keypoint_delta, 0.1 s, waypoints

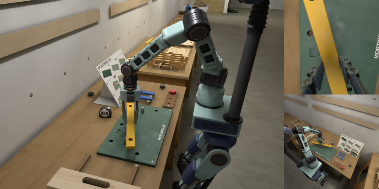R -47 663 976, 0 100 0, 100 0 5, 39. Base. Camera 1615, 1 47 88, 100 -2 0

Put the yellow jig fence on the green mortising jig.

R514507538540500509461500496 B500500500
